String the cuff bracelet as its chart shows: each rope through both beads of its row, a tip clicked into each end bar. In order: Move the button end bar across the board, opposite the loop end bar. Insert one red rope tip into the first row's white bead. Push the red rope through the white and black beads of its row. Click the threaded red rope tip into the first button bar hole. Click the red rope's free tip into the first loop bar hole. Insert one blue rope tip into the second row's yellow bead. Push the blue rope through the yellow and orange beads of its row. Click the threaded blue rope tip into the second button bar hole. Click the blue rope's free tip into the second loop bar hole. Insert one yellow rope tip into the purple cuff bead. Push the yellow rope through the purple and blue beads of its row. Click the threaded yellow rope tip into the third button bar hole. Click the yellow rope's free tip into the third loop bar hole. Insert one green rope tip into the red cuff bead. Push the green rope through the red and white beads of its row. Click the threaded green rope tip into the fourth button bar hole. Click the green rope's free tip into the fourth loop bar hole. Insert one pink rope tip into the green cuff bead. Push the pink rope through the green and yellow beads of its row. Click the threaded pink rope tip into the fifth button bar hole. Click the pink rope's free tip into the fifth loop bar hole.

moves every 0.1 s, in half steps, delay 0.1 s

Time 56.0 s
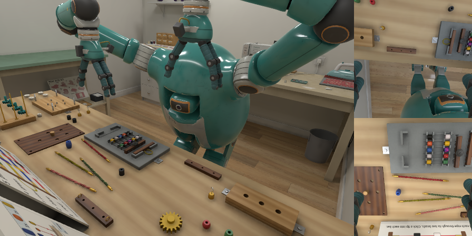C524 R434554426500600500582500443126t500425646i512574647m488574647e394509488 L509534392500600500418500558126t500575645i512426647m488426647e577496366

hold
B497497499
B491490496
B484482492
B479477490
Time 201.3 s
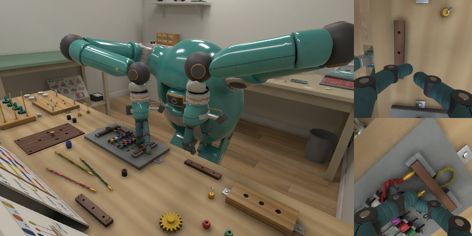C524 R473600419503599489529489405039t500498641i512602630m488506644e406529460 L515584386504600505439506421048t500509645i512491646m488397628e586510377

R511502512500516500500e510490493
R508502506500514500500
hold
hold
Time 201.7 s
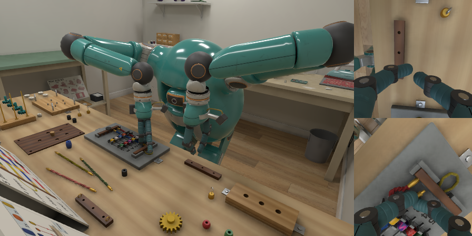C524 R475600420503599489521489403039t500498641i512602630m488506644e407528459 L515584386504600505439506421048t500509645i512491646m488397628e586510377

hold
R500500497504494504500
R503500494505490506500
R504500493504494504500
R504500496
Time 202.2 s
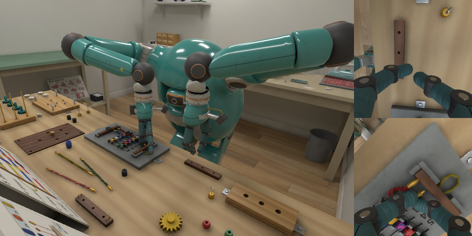C524 R475600419500600492526492404039t500498641i512602630m488506644e409528457 L515584386504600505439506421048t500509645i512491646m488397628e586510377

R503500497
R503500497
R504500496
R504500493
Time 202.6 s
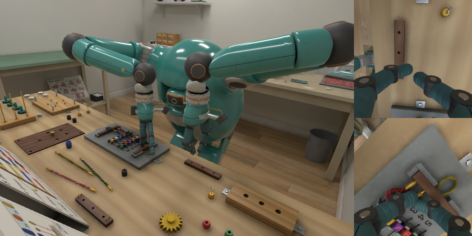C524 R476600419500600492526493404039t500497641i512602630m488506644e410528457 L515584386504600505439506421048t500509645i512491646m488397628e586510377

R504500493
R506498495
R507498493
R509498492
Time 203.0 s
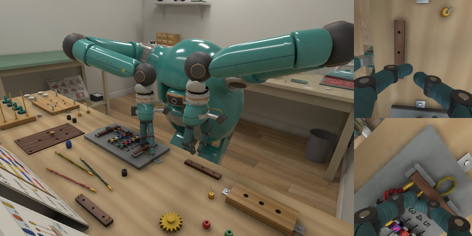C524 R476600418499600493526493404040t500497642i512602630m488505644e411528456 L515584386504600505439506421048t500509645i512491646m488397628e586510377

R510498493t500501500m500496499
R510498493t500504498m500494499
R510500493t500508495m500492498
R509500495t500511492m500491496
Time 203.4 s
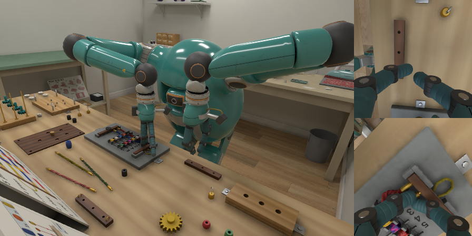C524 R477600417499600493526493404041t500495643i512602630m488504644e412528455 L515584386504600505439506421048t500509645i512491646m488397628e586510377

R509500495t500513491m500490495
Rt500516490m500490494
hold
hold
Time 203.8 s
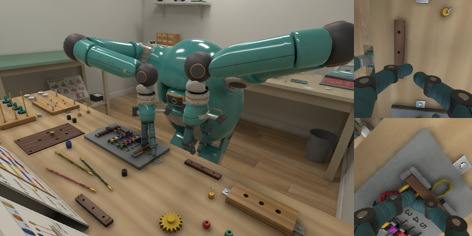C524 R477600417499600493525493404041t500495642i512602630m488503644e412528455 L515584386504600505439506421048t500509645i512491646m488397628e586510377

R509498495
hold
hold
R510498493
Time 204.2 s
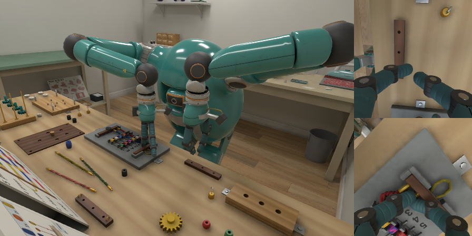C524 R477600417499600493525493404041t500495642i512602630m488503644e412528455 L515584386504600505439506421048t500509645i512491646m488397628e586510377

hold
hold
Rt500506498m500499498
Rt500510496m500498498
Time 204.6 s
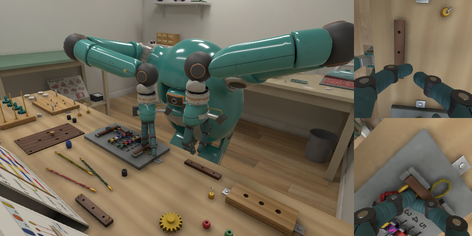C524 R477600417499600493525493403041t500495642i512602630m488503644e412528455 L515584386504600505439506421048t500509645i512491646m488397628e586510377

Rt500514492m500498497
Rt500517489m500497496
Rt500518489m500495496
R501498499t500519488m500493495
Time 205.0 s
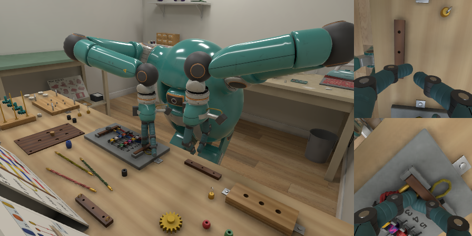C524 R477600417499600493525493403040t500496642i512602630m488505643e412528455 L515584386504600505439506421048t500509645i512491646m488397628e586510377

R498496504
R497496503
Rt500498501m500493500
R500500500t500498499m500489499
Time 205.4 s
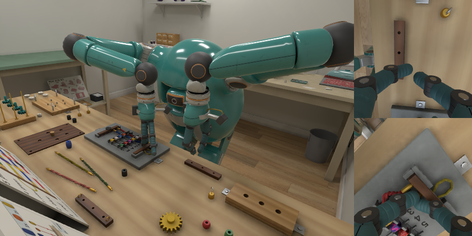C524 R477599418500600492526492404038t500500641i512602630m488509643e411528456 L515584386504600505439506421048t500509645i512491646m488397628e586510377

Rt500499497m500490500
Rt500500496m500488498
Rt500504495m500486496
Rt500510493m500487494
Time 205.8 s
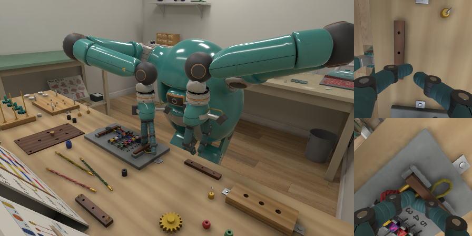C524 R477599417500600492526492404043t500492642i512602630m488503645e411528456 L515584386504600505439506421048t500509645i512491646m488397628e586510377

hold
Rt500501503m500506503
Rt500504503m500511505
Rt500507502m500514506
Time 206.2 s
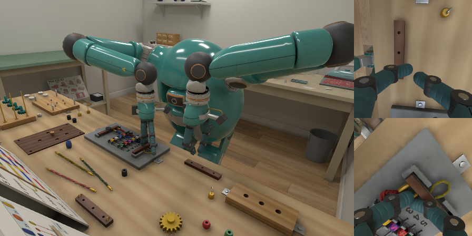C524 R477599418500600492526492404043t500493643i512602630m488503646e411528456 L515584386504600505439506421048t500509645i512491646m488397628e586510377

Rt500508499m500516506
Rt500507496m500514504
Rt500501496m500508502
Rt500492498m500503500
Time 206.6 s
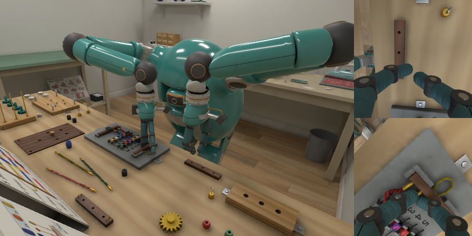C524 R476599418500600492526492404040t500500643i512602630m488511650e411528456 L515584386504600505439506421048t500509645i512491646m488397628e586510377

Rt500489499m500499498
Rt500492503m500496497
Rt500497504m500494497
Rt500501504m500493497
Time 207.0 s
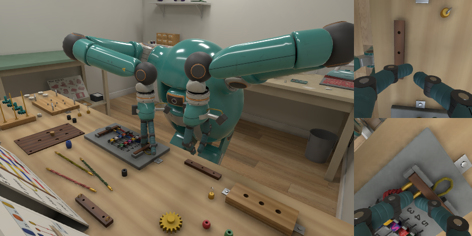C524 R477599418500600492526492404047t500491643i512602630m488508647e411528456 L515584386504600505439506421048t500509645i512491646m488397628e586510377

Rt500504503m500495500
Rt500507501m500499502
Rt500508498m500502503
Rt500507495m500504502
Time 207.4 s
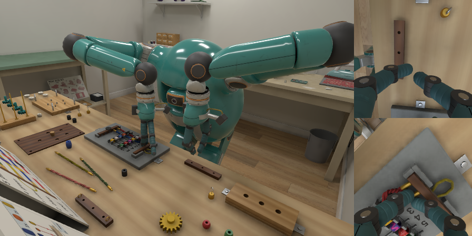C524 R477599418500600492526492404042t500495646i512602630m488505648e411528456 L515584386504600505439506421048t500509645i512491646m488397628e586510377

Rt500500497m500505502
Rt500493498m500506501
R499500501t500490498m500505500
R497500503t500493500m500504498
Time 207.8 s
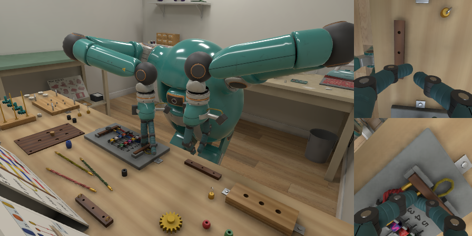C524 R477599418500600492526492404045t500493643i512602630m488508649e411528456 L515584386504600505439506421048t500509645i512491646m488397628e586510377

R494498503t500497502m500501498
R493496504t500503504m500498499
Rt500503503
Rt500502501m500499500
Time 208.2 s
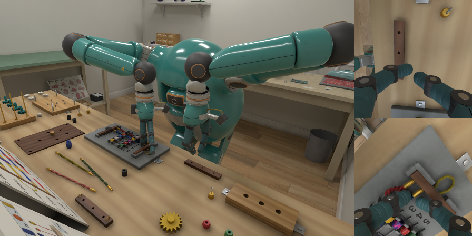C524 R475599419500600492526492404049t500490645i512602630m488510647e410528457 L515584386504600505439506421048t500509645i512491646m488397628e586510377

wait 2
R500498500
R500490500
R499482501m500501500
R499470501
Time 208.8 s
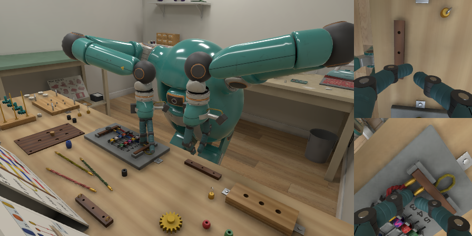C524 R475597419500600492526492404047t500491645i512602630m488509647e410526458 L515584386504600505439506421048t500509645i512491646m488397628e586510377

R499462501
R497470500
hold
R500498500
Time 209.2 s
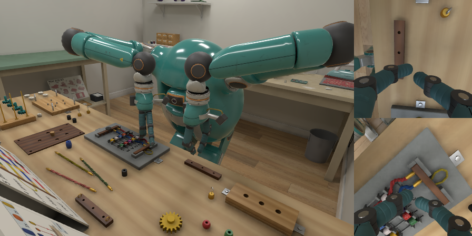C524 R475591419500600492526492404047t500491645i512602630m488510647e409523459 L515584386504600505439506421048t500509645i512491646m488397628e586510377

hold
Rm500498500
hold
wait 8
R458500490500496500500
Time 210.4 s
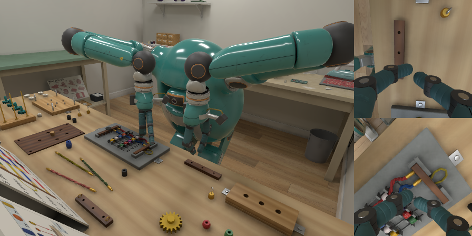C524 R475591419500600492526492404046t500491645i512602630m488508647e409523459 L515584386504600505439506421048t500509645i512491646m488397628e586510377

R414498482500494500500
R397498481500492497500
R397500481501492499500e454506557
R399500480500492500500
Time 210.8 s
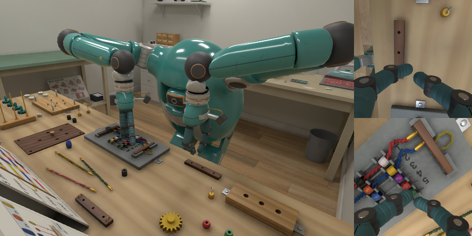C524 R455591415502600492531492405046t500491645i512602630m488508647e399526470 L515584386504600505439506421048t500509645i512491646m488397628e586510377

R402498480500492500500
R399498480500494500500
R399500480500494500500
R402500480501492501500
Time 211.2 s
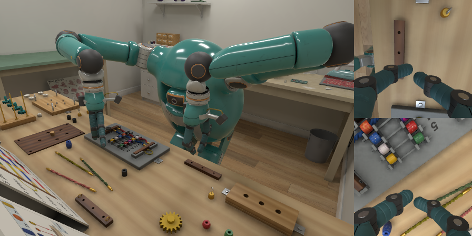C524 R433590410503600492536492407046t500491645i512602630m488508647e393528479 L515584386504600505439506421048t500509645i512491646m488397628e586510377

R402500480501492501500
R400498481500492500500e490504515
R402502480500492500500e495504510
R409518482500494500500e497510503
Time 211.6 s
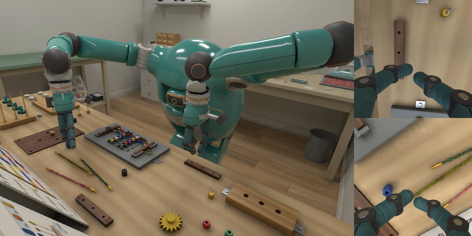C524 R411590406503600493542492409046t500491645i512602630m488508647e391530483 L515584386504600505439506421048t500509645i512491646m488397628e586510377

R425534485500494500500e497522500
R456526492
hold
hold
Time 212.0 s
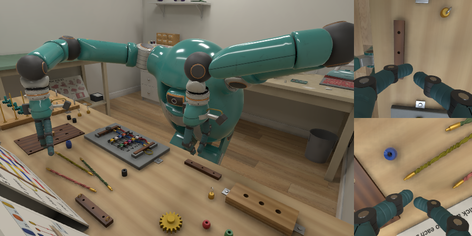C524 R400595404504600493544492411046t500491645i512602630m488508647e391533482 L515584386504600505439506421048t500509645i512491646m488397628e586510377

hold
R517520506
R532538514501502501500
R529538514
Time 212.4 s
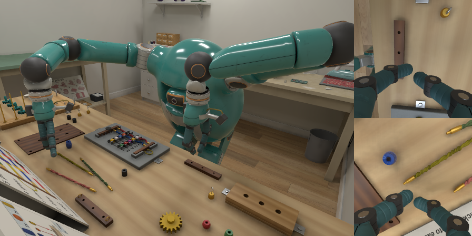C524 R404599405503600494544493410046t500491645i512602630m488508647e390535483 L515584386504600505439506421048t500509645i512491646m488397628e586510377

R517524506
R507520502
R503516500
hold
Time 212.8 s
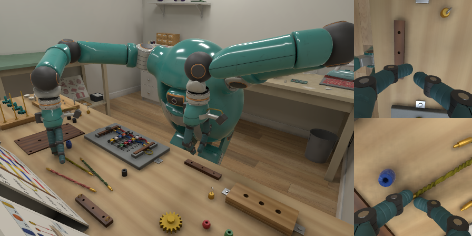C524 R406603406503600494543493410046t500492645i512602630m488508647e390536483 L515584386504600505439506421048t500509645i512491646m488397628e586510377

hold
Rt500501499m500500499
R500504500t500502498
Rt500503497
Rt500503497
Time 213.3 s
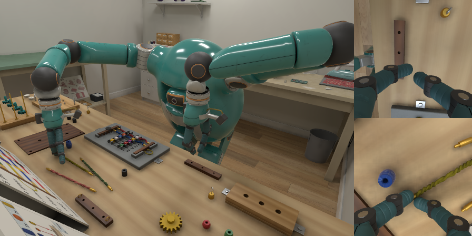C524 R406604406503600494543493410045t500493644i512602630m488508646e390537483 L515584386504600505439506421048t500509645i512491646m488397628e586510377

Rm500500501
Rt500501500
Rt500499500m500494497
Rt500498501m500489494
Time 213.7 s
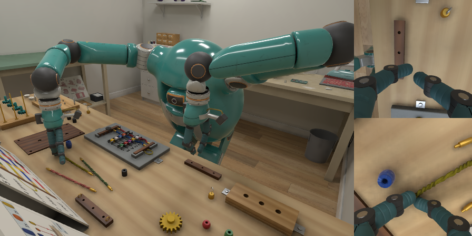C524 R406604406503600494543493410043t500495642i512602630m488508646e390537483 L515584386504600505439506421048t500509645i512491646m488397628e586510377

Rm500487492
Rt500500499m500487491
Rt500502498
Rt500506496m500488492
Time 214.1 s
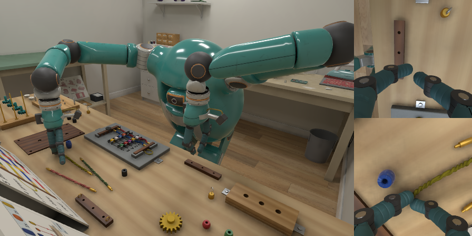C524 R406604406503600494543493410044t500491643i512602630m488502642e390537483 L515584386504600505439506421048t500509645i512491646m488397628e586510377

Rt500510494m500489493
Rm500490494
hold
hold
